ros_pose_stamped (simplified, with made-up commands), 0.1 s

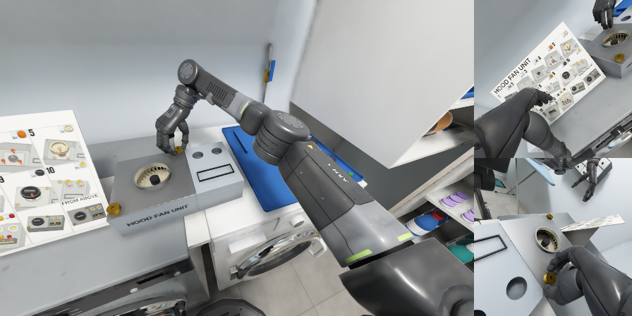R 583 3 112, 0 1 -100, -44 90 1, 26, tips 15 26 124, 24 67 126, 6 68 125, -10 41 65, -22 40 58. L 332 423 203, 0 0 -100, -100 9 0, 96, tips 15 12 123, 21 -106 124, 4 -106 125, -13 -107 122, -28 -104 102. Base. Head -20 35. Camera 143 -27 444, 69 -28 -67, -34 -94 5
right_pose: {position: {x: 0.5832, y: 0.0032, z: 0.1121}, orientation: {x: 0.224, y: -0.975, z: -0.005, w: 0.000}}
right_gripper: {position: 0.0263}
right_thumb: {thumb_x: 0.0148, thumb_y: 0.0259, thumb_z: 0.1242}
right_index: {index_x: 0.0238, index_y: 0.0668, index_z: 0.1256}
right_middle: {middle_x: 0.0063, middle_y: 0.0676, middle_z: 0.1254}
right_ring: {ring_x: -0.0103, ring_y: 0.0405, ring_z: 0.0646}
right_little: {little_x: -0.0219, little_y: 0.0400, little_z: 0.0581}
left_pose: {position: {x: 0.3318, y: 0.4227, z: 0.2035}, orientation: {x: 0.674, y: -0.739, z: 0.000, w: 0.001}}
left_gripper: {position: 0.0960}
left_thumb: {thumb_x: 0.0151, thumb_y: 0.0120, thumb_z: 0.1231}
left_index: {index_x: 0.0211, index_y: -0.1057, index_z: 0.1242}
left_middle: {middle_x: 0.0040, middle_y: -0.1062, middle_z: 0.1253}
left_ring: {ring_x: -0.0125, ring_y: -0.1069, ring_z: 0.1215}
left_little: {little_x: -0.0281, little_y: -0.1044, little_z: 0.1022}
base: {forward: 0.0000, left: 0.0000, turn_left: 0.000}
head: {pan: -0.350, tilt: 0.610}

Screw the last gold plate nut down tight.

right_pose: {position: {x: 0.5834, y: 0.0015, z: 0.1128}, orientation: {x: 0.231, y: -0.973, z: 0.001, w: 0.000}}
right_gripper: {position: 0.0261}
right_thumb: {thumb_x: 0.0146, thumb_y: 0.0259, thumb_z: 0.1242}
right_index: {index_x: 0.0238, index_y: 0.0666, index_z: 0.1255}
right_middle: {middle_x: 0.0063, middle_y: 0.0671, middle_z: 0.1253}
right_ring: {ring_x: -0.0103, ring_y: 0.0406, ring_z: 0.0657}
right_little: {little_x: -0.0214, little_y: 0.0395, little_z: 0.0592}
left_pose: {position: {x: 0.3317, y: 0.4219, z: 0.2038}, orientation: {x: 0.674, y: -0.739, z: 0.001, w: 0.000}}
